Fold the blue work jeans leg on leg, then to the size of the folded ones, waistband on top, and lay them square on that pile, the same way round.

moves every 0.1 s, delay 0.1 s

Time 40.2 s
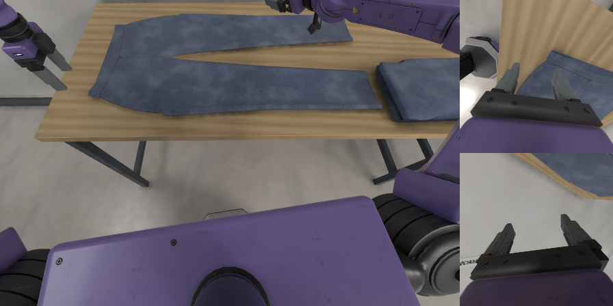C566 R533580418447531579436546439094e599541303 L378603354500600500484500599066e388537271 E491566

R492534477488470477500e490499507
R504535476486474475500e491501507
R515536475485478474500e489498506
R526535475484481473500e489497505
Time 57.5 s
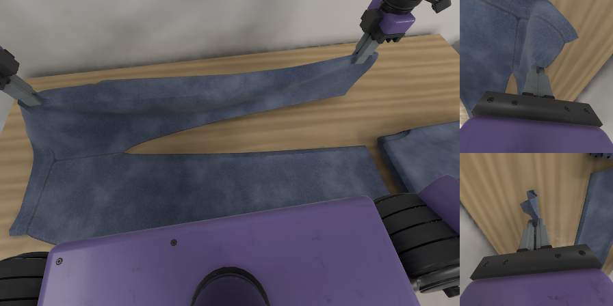C566 R586592361500600500515500401007e613532281 L380593325501600500477500597004e377531241 E491566

B488500500
B473500500
B457500499
B446500497
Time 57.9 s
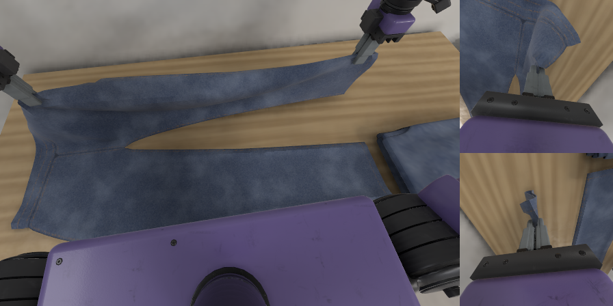C566 R587593360500600499515499401007e613531281 L380594324501600499477501597004e377531241 E491566

B439500497
B439501498
B445501498
B455500500
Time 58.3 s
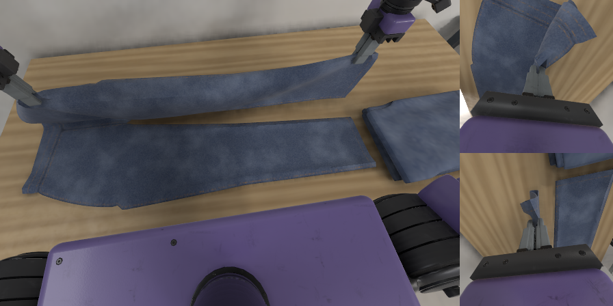C566 R586592361500600500515500401007e612532285 L380593325501600500477500597004e376531244 E491566

B469500502
hold
hold
hold
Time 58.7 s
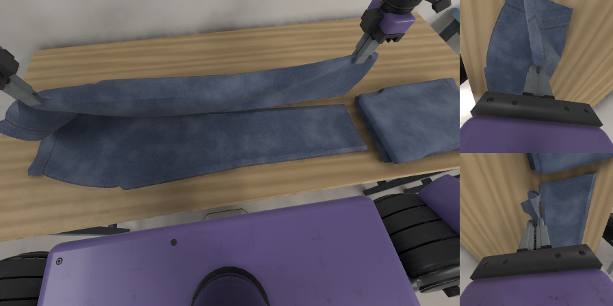C566 R586592362500600501515501401007e613532283 L380593326501600501477499597004e377531242 E491566

hold
hold
hold
hold
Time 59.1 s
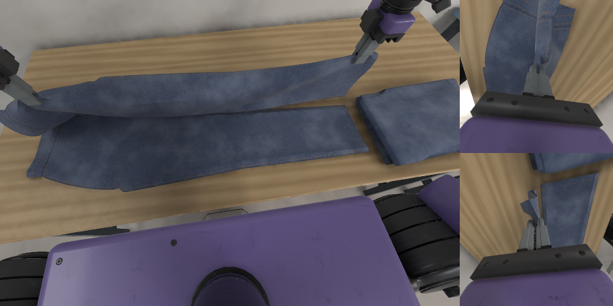C566 R586592361500600500515500401007e613532282 L380593325501600500477500597004e377531242 E491566

hold
hold
hold
hold
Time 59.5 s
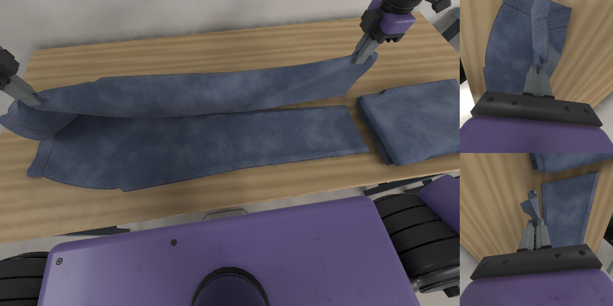C566 R586592361500600500515500401007e613532281 L380593325501600500477500597004e377531241 E491566

R500499499 L500500499500500500500
R500500500 L500500500
hold
hold
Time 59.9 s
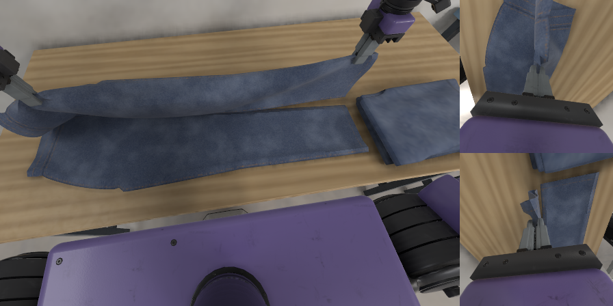C566 R586593361500600500515500401007e613532281 L380593325501600500477500597004e377531241 E491566

hold
hold
hold
hold
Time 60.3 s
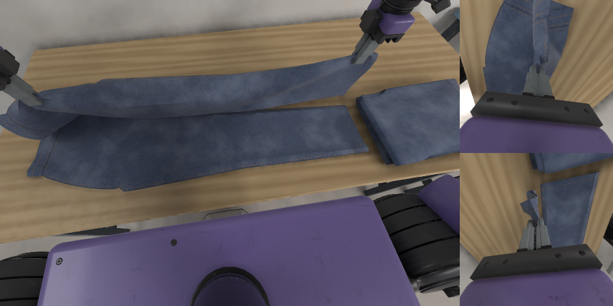C566 R586593361500600500515500401007e613532281 L380593325501600500477500597004e377531241 E491566

hold
hold
hold
hold
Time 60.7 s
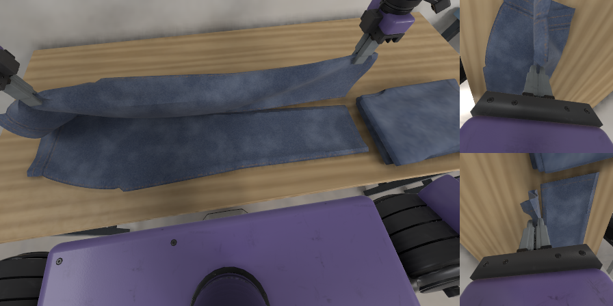C566 R586593361500600500515500401007e613532281 L380593325501600500477500597004e377531241 E491566

hold
hold
hold
hold
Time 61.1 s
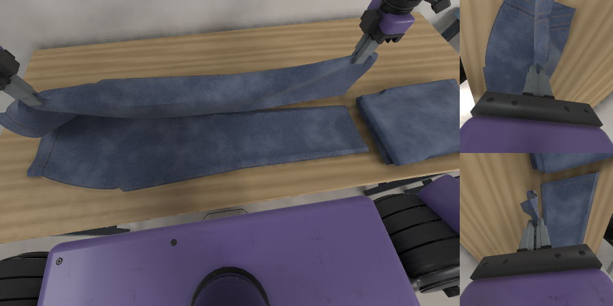C566 R586593361500600500515500401007e613532281 L380593325501600500477500597004e377531241 E491566

hold
hold
hold
hold
hold
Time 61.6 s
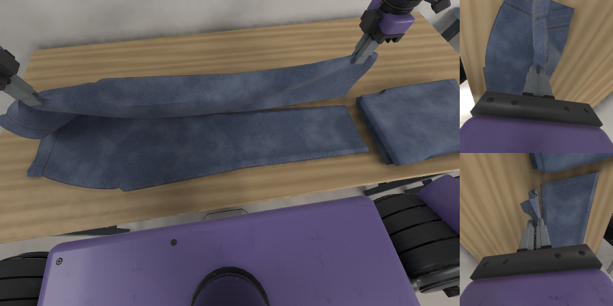C566 R586593361500600500515500401007e613532281 L380593325501600500477500597004e377531241 E491566

hold
hold
hold
hold
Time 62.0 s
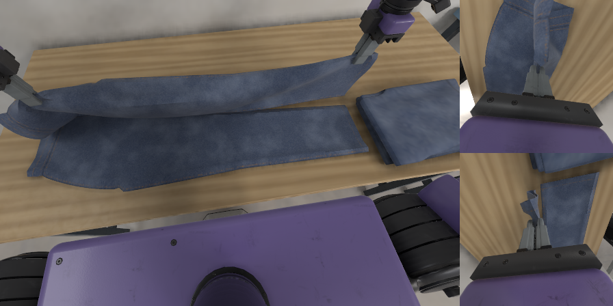C566 R586593361500600500515500401007e613532281 L380593325501600500477500597004e377531241 E491566

hold
hold
hold
hold
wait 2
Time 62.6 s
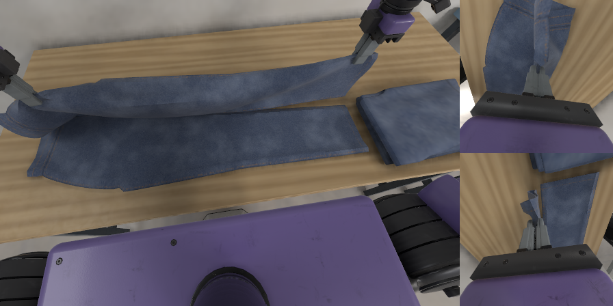C566 R586593361500600500515500401007e613532281 L380593325501600500477500597004e377531241 E491566

R502501494502500500500 L499501495502501501500
R503503487503500500500 L500504491503502502500
R504506480505500500500e524520477 L501507486505503502500e486520477
R505507475506500501500e531533474 L502509483506504502500e481533474
R504510472507500501500e536553472 L503512481507505502500e474556472
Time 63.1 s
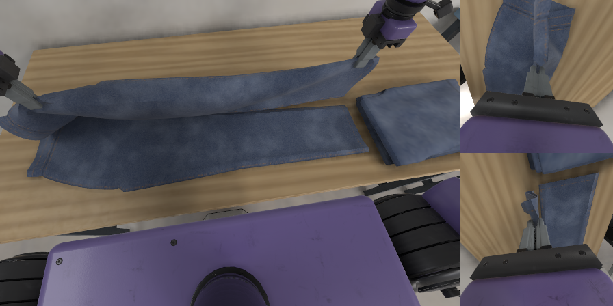C566 R587594358500600503515503401007e616534277 L380594323500600503479497598004e375534237 E491566

R504512470508500501500e536578474 L503515480508506502500e474576473
R504514469509500501500 L503518479509507503500
R504515468510500501500 L503521478509508503500
R506517467510500501500e505600474 L503523478510508504500e501594479
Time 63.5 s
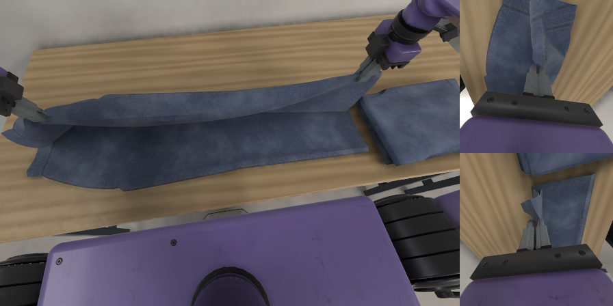C566 R589598347497599514515514402007e630567267 L381600315499599514487486598004e365566226 E491566

R506519466510500501500e497582467 L502524478510507504500e511581478
R507522467510501501500e493563459 L501524478509506504500e516565474
R507523468509501501500e490550455 L501523480508506504500e519552472
R506524471508501500500e487543455 L501522483508505504500e519540473
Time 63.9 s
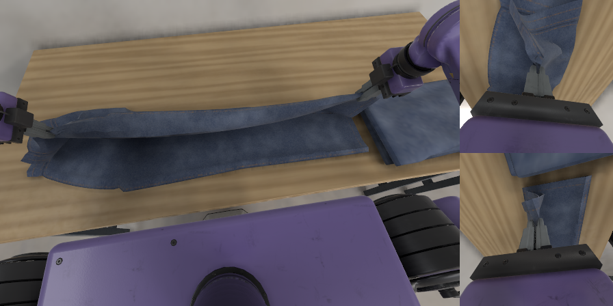C566 R590604337495597525515525404007e629589258 L382607309497597525495475597004e368587220 E491566

R506525475507500500500e482541458 L501520486507505503500e519532473
R504524479506500500500e479539463 L501519489506504503500e518526476
R503521482505500500500e479532467 L501516491505503502500e516521480
R502513488e487519478 L501510495504502502500
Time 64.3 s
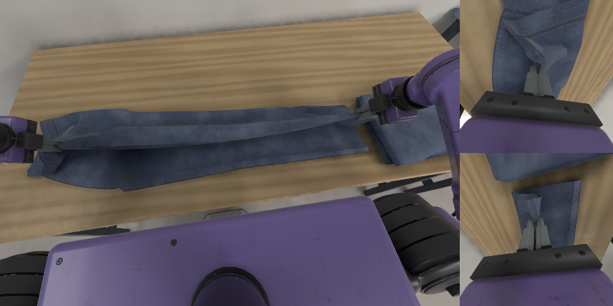C566 R592612328494594534514534407007e623604244 L383615304495594534502466594004e375600211 E491566

R502507494502500500500e494507488 L500505497
Re499501496
hold
hold
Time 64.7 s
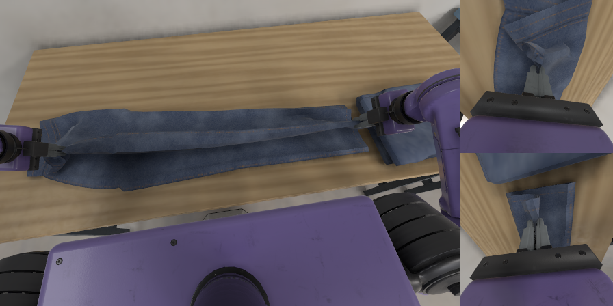C566 R592616325494593537514538408007e620609238 L383617302495593537504463593004e378604207 E491566

hold
hold
hold
hold
